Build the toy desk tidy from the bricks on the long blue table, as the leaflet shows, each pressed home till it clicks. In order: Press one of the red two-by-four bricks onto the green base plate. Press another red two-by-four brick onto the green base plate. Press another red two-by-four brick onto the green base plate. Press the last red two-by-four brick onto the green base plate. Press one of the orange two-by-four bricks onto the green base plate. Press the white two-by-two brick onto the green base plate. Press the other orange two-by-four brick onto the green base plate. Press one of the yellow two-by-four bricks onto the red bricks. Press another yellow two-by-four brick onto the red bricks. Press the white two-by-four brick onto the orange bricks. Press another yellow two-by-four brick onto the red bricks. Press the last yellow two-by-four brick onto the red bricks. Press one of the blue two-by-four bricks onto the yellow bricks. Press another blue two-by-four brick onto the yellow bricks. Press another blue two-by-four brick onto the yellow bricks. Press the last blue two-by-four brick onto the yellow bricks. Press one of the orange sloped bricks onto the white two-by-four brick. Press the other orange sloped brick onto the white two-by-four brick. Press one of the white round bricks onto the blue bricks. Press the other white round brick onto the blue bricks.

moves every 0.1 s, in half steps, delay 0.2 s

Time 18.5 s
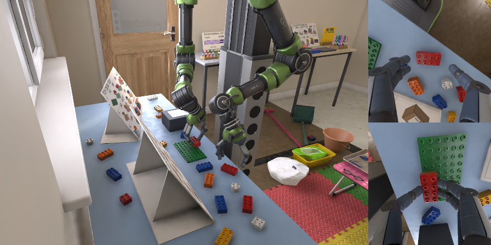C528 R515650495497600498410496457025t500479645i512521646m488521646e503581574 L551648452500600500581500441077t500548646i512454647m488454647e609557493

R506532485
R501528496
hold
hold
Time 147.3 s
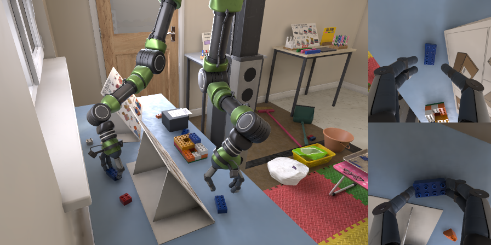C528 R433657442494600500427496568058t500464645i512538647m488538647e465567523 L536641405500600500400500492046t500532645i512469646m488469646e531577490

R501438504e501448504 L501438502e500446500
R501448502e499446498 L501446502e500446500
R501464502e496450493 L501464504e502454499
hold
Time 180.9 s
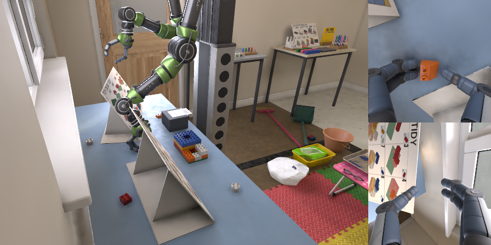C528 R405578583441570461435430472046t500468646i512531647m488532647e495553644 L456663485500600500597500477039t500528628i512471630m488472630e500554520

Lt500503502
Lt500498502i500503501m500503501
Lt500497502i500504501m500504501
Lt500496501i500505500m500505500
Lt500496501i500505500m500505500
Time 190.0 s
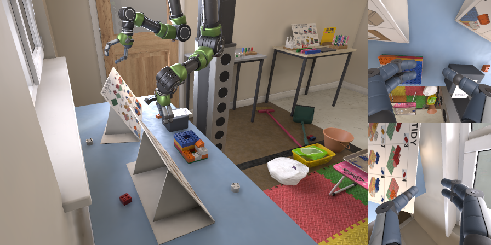C528 R405578583441570461435430472046t500468646i512531647m488532647e495553644 L478628502501600508464493593046t500532629i512469630m488469630e535554548

L449522642496610508500
L456522642499610509500
L459524641499610509500
L464528637499610509500
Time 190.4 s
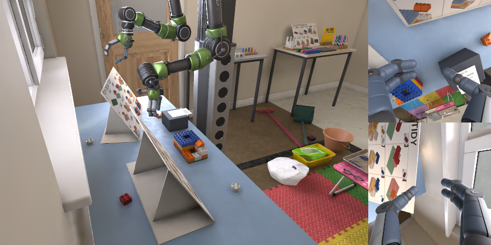C528 R405578583440570461435430472046t500468646i512531647m488532647e495553644 L468632524503600503527496596046t500532629i512469630m488469630e538555537

L469532631498610507500
L479538623500610506500
L486542613499610504500
L498546598500610500500
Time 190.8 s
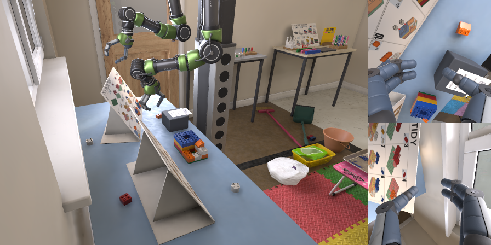C528 R405578583440570461435430472046t500468646i512531647m488532647e495553644 L461636547499600499579501561046t500532629i512469630m488469630e530557530

L507546582497610499500
L516546566498608494500
L523544554497608492500
L527542542497608491500
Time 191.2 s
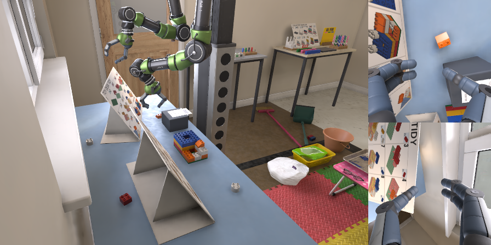C528 R405578583441571461435430472046t500468646i512531647m488532647e495553644 L459644564498600499600502501046t500532629i512469630m488469630e517557532

L528538533497606491500
L523532524497592491500
L518524517497574492500
L512514511498546494500
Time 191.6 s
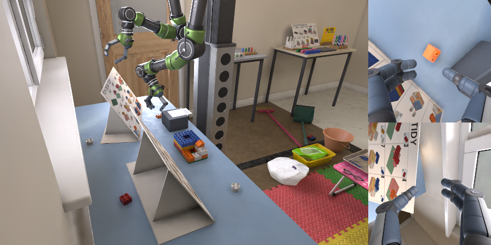C528 R405578583441570461435430472046t500468646i512531647m488532647e495553644 L463651572501600497581497442046t500532629i512469630m488469630e510556539

hold
hold
hold
hold
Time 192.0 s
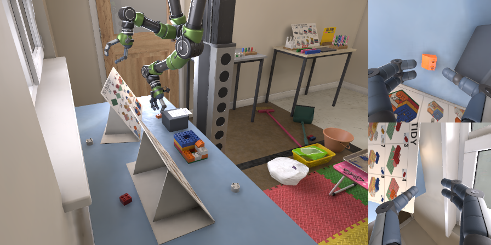C528 R405578583441570461435430472046t500468646i512531647m488532647e495553644 L465654575504600495557494418046t500532629i512469630m488469630e508555542

hold
hold
hold
L504500499
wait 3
L498504505500502500500
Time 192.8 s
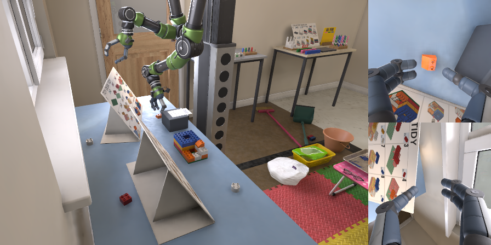C528 R405578583441570461435430472046t500468646i512531647m488532647e495553644 L465654575504600495557494418046t500532629i512469630m488469630e508555542

L494510508
L494524508
L499536503
L501540502
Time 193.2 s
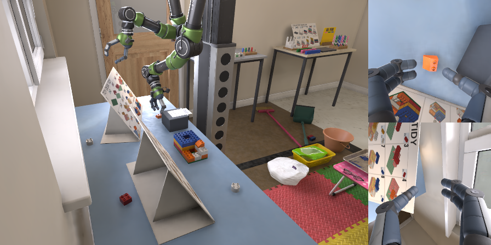C528 R405578583441570461435430472046t500468646i512531647m488532647e495553644 L465655575504600495556494418046t500532629i512469630m488469630e507555543

L501536502501500502500
L499526504506500504500t500497499i500502500m500502500
L498518505511500507500t500498500
L499510503511500507500t500495498i500503499m500503499
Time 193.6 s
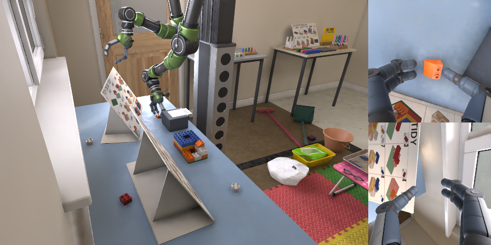C528 R405578583441570461435430472046t500468646i512531647m488532647e495553644 L465662576504600495556494418046t500532629i512469630m488469630e503553547

Lt500500501i500500501m500500501
L502502499i500501501m500501501
Lt500498502i500503501m500504501
Lt500496501i500505500m500505500
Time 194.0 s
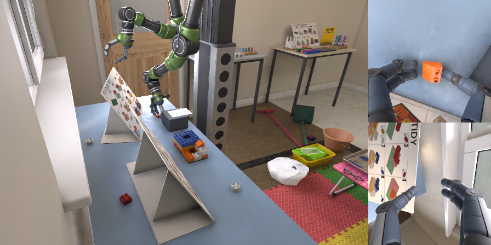C528 R405578583441570461435430472046t500468646i512531647m488532647e495553644 L464664577500600500556500417040t500528628i512471630m488471630e504554546

Li500505500m500505500
Lt500496501i500505500m500505500
Lt500496501i500505500m500505500
Lt500496501i500505500m500505500
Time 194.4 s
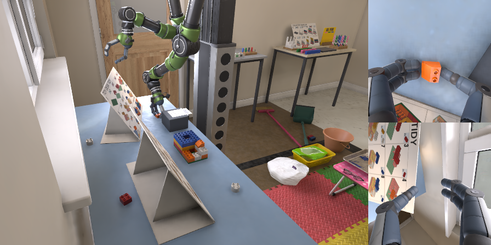C528 R405578583441570461435430472046t500468646i512531647m488532647e495553644 L464663576501600500556499417033t500526629i512476631m488476631e504554546

Lt500501500i500505500m500502500
Lt500495498i500503498m500504498
Lt500489494i500507496m500507496
Lt500484492i500509495m500510495
hold
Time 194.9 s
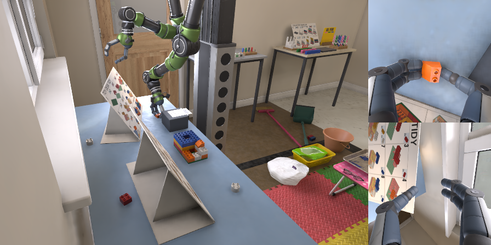C528 R405578583441570461435430472046t500468646i512531647m488532647e495553644 L464663576501600500556499417029t500525629i512480631m488479631e504554546

Li500510496m500510496
Lt500487494
hold
hold
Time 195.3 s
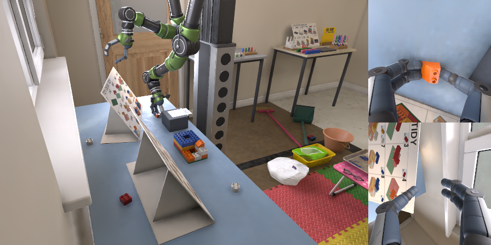C528 R405578583441570461435430472046t500468646i512531647m488532647e495553644 L464664577500600500556500417025t500522627i512480630m488480630e504554546

L502488499
L497476497497504499500
L477462482493518492500
L457456460491536486500t500490496i500511494m500512494
L456454422496544493500
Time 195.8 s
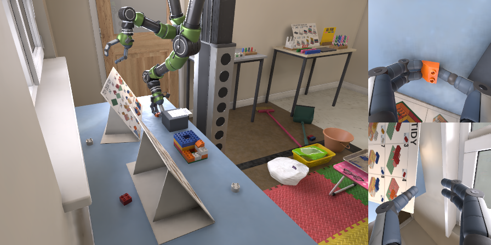C528 R405578583441570461435430472046t500468646i512531647m488532647e495553644 L464662576500600500556500417024t500520627i512479631m488479631e505554545

L477456383504540505500
L508460358508522516500
L532462347509502520500t500492497i500512493m500513493
L552464349508480516500
